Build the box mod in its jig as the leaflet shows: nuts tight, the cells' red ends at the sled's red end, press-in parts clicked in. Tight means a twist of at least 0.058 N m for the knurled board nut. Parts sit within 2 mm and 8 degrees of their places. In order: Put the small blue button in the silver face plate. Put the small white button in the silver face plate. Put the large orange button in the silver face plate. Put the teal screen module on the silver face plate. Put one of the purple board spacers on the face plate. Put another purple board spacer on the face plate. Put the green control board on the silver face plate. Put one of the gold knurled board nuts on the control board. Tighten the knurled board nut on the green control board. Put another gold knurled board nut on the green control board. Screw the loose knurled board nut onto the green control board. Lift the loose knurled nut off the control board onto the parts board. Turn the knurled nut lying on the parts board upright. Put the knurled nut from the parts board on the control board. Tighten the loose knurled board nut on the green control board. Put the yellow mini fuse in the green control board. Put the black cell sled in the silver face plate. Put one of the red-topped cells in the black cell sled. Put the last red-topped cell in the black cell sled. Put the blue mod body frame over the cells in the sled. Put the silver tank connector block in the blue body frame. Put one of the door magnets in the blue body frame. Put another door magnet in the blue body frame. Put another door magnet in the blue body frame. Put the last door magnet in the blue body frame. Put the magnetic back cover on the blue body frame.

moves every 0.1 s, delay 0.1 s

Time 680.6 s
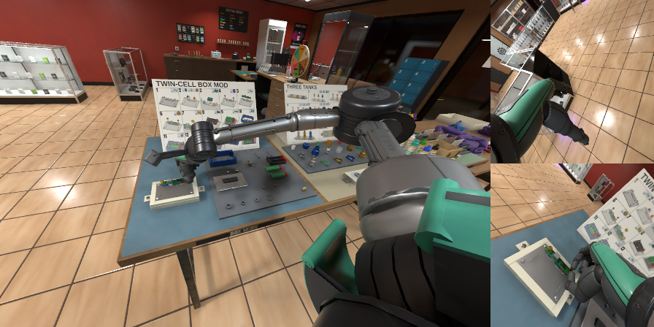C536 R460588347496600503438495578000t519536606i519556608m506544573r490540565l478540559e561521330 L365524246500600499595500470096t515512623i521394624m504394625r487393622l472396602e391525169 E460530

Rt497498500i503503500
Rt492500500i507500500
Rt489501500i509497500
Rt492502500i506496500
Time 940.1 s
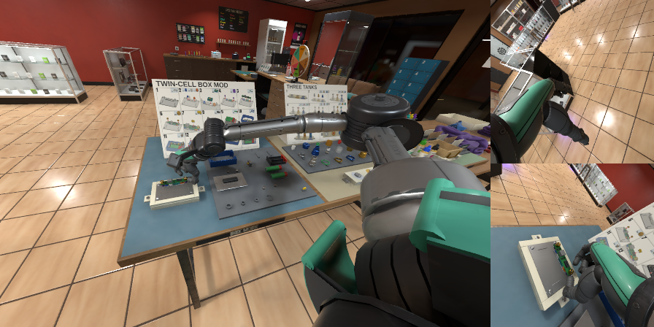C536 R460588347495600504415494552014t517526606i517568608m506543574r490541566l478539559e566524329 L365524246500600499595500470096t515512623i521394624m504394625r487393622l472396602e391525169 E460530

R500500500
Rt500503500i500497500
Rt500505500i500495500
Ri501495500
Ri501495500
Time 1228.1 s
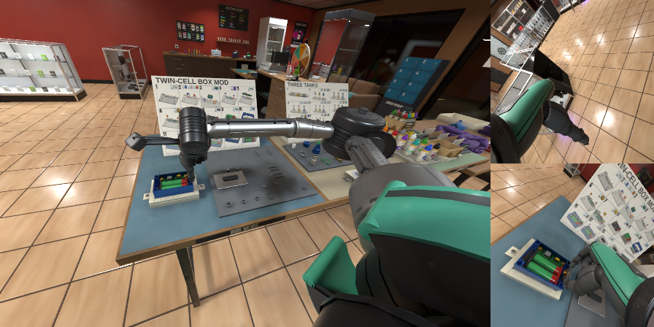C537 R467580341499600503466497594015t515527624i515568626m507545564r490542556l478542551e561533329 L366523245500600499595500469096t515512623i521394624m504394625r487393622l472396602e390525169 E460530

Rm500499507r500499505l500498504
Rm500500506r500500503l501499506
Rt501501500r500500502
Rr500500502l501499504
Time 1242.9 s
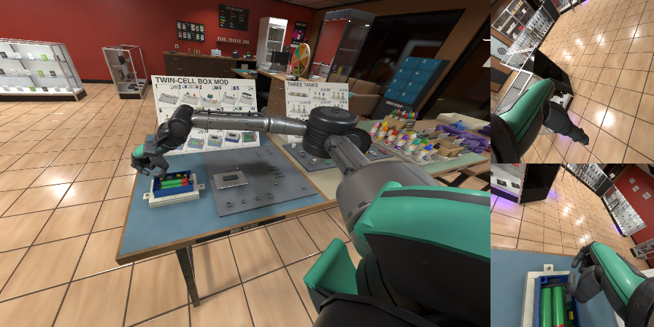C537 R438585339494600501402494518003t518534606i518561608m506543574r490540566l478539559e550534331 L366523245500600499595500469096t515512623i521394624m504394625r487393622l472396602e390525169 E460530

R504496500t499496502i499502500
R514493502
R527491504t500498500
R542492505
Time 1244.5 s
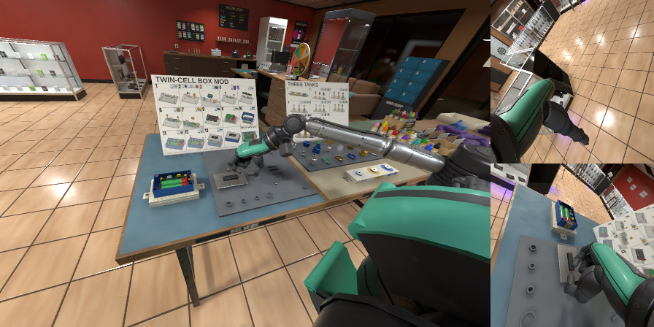C537 R510584348494600501402493518007t517531606i518563608m506543574r490540566l478539559e604536300 L366523245500600499595500469096t515512623i521394624m504394625r487393622l472396602e390525169 E460530

R554508507e516504470
R548510506
R539509504
R527508503
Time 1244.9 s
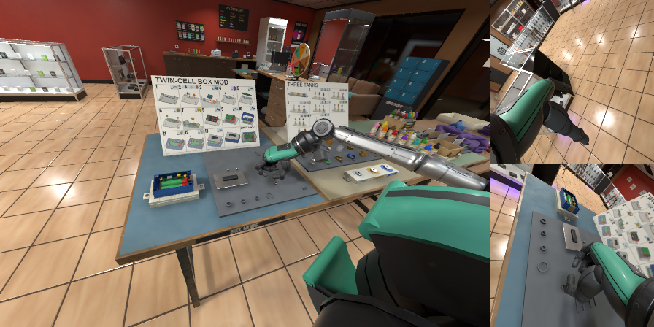C537 R532588352493600501402493518007t517531606i518563608m506543574r490540566l478539559e613539285 L366523245500600499595500469096t515512623i521394624m504394625r487393622l472396602e390525169 E460530

R516508502
R507505501500500499500
hold
hold
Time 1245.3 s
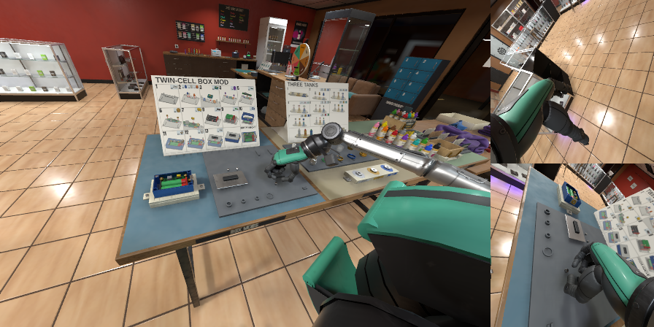C537 R537590352494600501402494518007t517531606i518563608m506543574r490540566l478539559e613539283 L366523245500600499595500469096t515512623i521394624m504394625r487393622l472396602e390525169 E460530

hold
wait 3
R497504499
R494509497
R495510497t500502499i500497499m500500499r500500499
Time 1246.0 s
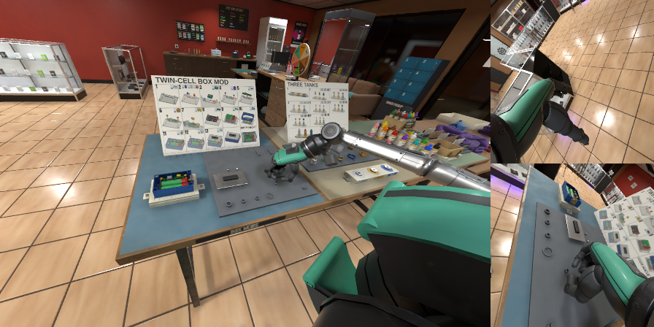C537 R537591352494600501402494518007t517531606i518563608m506543574r490540566l478539559e613539283 L366523245500600499595500469096t515512623i521394624m504394625r487393622l472396602e390525169 E460530

R498509499t500501500i500499500m500501500
Rt500502499i500498499
R501502500t500500501i500500501m500500501
Rr500500501
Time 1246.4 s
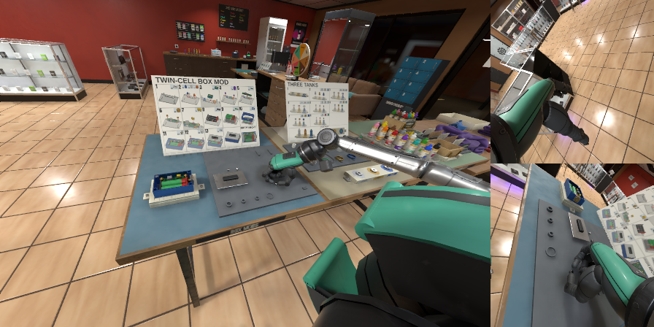C537 R535595351495600501402494518005t517533606i518561607m506544574r490540566l478539559e613539284 L366523245500600499595500469096t515512623i521394624m504394625r487393622l472396602e390525169 E460530

Rt500504501i500496501
Ri500495500
Ri501494500
Rt500502499i501494499
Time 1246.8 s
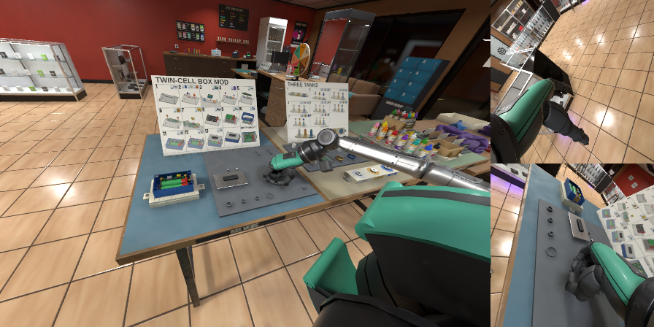C537 R535595351494600501402494518000t517536607i518557608m507543574r490540566l478539559e613539284 L366523245500600499595500469096t515512623i521394624m504394625r487393622l472396602e390525169 E460530

Rt500498499i500499499
Rt500500498i500498498m500500499r500500499
Rt501503497i501497497m500500497r500500497l501500498
Rt501502498
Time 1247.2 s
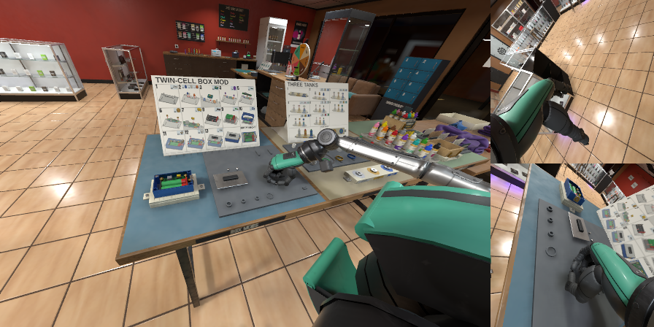C537 R535595351494600501402494518000t517536605i519555607m507543573r490540565l479539559e613539284 L366523245500600499595500469096t515512623i521394624m504394625r487393622l472396602e390525169 E460530

Rm500500497r500500497l501500497
Rt500503499i500496498m500500497r500500497
Rt500502500i500497500m500500497r500500497l500500498
Ri500498500m500500497r500500497l500500498
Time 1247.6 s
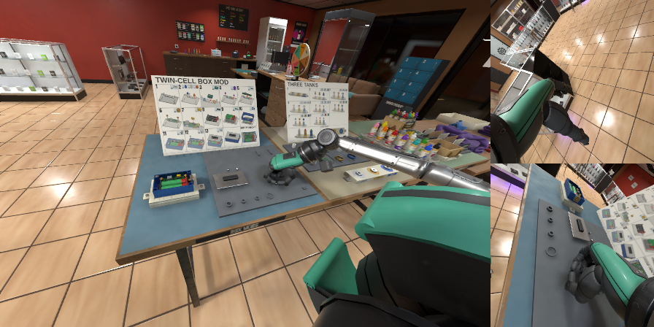C537 R535595351494600501402494518000t518536605i519554607m507544570r490540562l479540556e613539284 L366523245500600499595500469096t515512623i521394624m504394625r487393622l472396602e390525169 E460530

Rm500500497r500501498l500501498
hold
Ri501497499
hold
hold
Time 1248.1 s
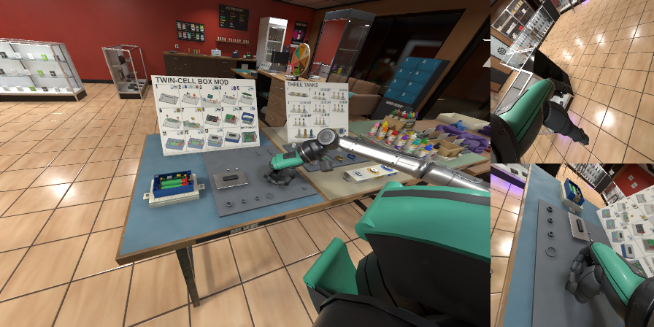C537 R535595351494600501402494518000t518536606i519554608m507544567r490541560l479541554e613539284 L366523245500600499595500469096t515512623i521394624m504394625r487393622l472396602e390525169 E460530

Rt500503499
Rt500504499i500497498m500501500r499501499
Ri500496498m500501499l500500499
Rt500505498i501495497m500501498r500501498l500501498
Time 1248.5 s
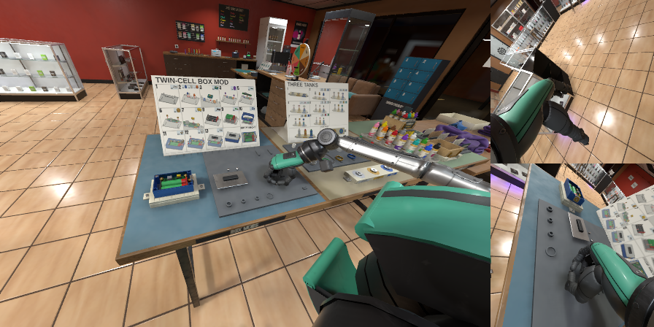C537 R535594351494600501402494518000t518536606i519554608m507544566r490541559l479541553e613539284 L366523245500600499595500469096t515512623i521394624m504394625r487393622l472396602e390525169 E460530

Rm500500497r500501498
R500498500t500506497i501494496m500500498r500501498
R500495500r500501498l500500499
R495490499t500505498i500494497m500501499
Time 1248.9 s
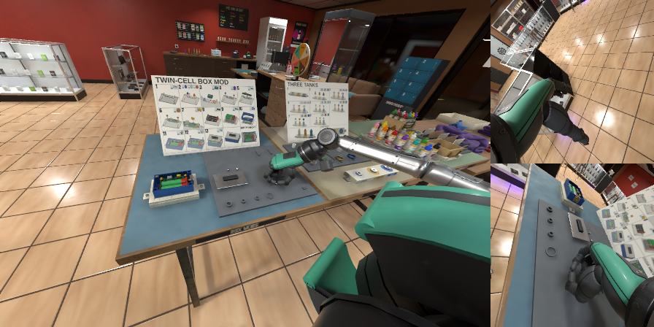C537 R535594351495600501402494518000t517536606i519554608m507544564r490542557l478542552e613539284 L366523245500600499595500469096t515512623i521394624m504394625r487393622l472396602e390525169 E460530

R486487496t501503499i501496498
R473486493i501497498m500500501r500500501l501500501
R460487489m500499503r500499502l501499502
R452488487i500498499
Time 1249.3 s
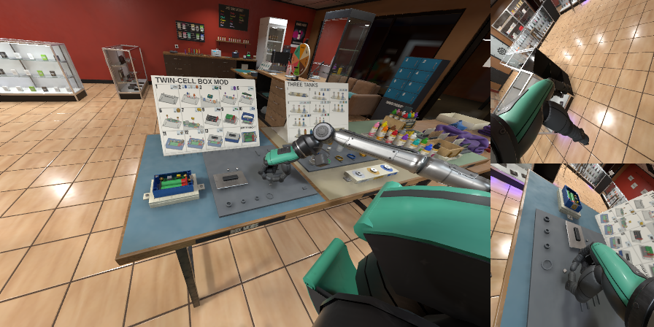C537 R525588348495600501402495518000t518538605i520552606m507545564r490542557l479541552e611537288 L366523245500600499595500469096t515512623i521394624m504394625r487393622l472396602e390525169 E460530

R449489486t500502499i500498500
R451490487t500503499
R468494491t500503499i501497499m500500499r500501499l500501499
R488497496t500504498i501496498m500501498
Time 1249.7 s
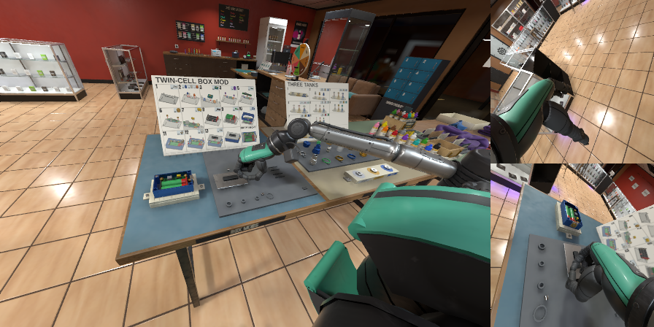C537 R507585343495600501402495518000t518539605i520551607m507544566r490542558l479541553e606536299 L366523245500600499595500469096t515512623i521394624m504394625r487393622l472396602e390525169 E460530

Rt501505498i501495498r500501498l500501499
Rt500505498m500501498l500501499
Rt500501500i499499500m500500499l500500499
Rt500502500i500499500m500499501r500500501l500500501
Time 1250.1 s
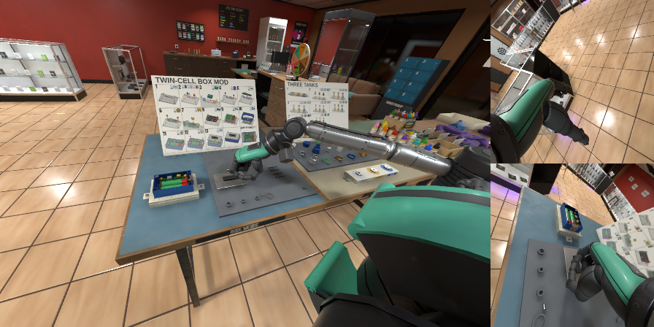C537 R507585343495600501402494518000t518539605i520550607m507545563r490543556l478542551e605536299 L366523245500600499595500469096t515512623i521394624m504394625r487393622l472396602e390525169 E460530

R501499500499495500500t500500499i500501500m500499503
R503499499499488500500t500496500i499507500m500499505l501497503
R505499498498480500500t500493500i498512500m499501507r500499505l501497505
R507501498497474500500t500493502m499500506r500497508l501498506
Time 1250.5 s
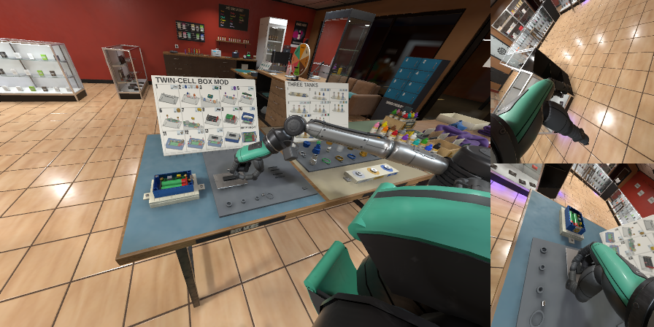C537 R507584343495600500400495507000t518537605i519554607m507544567r490543558l479540553e605536299 L366523245500600499595500469096t515512623i521394624m504394625r487393622l472396602e390525169 E460530

R508502497497470499500t500495501m500499505
R508502497497469499500m500499504l500500503
R508502497497469499500m500500502
R508502497497469498500m500500501
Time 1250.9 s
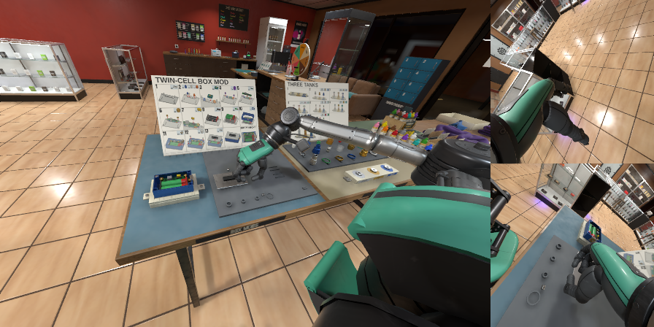C537 R511585341497600493408495460008t518531607i518563608m506543574r490540566l479539559e599536307 L366523245500600499595500469096t515512623i521394624m504394625r487393622l472396602e390525169 E460530

R508503497498469497500
R507503497498469497500
R507504497498470497500
R508503497498470497500
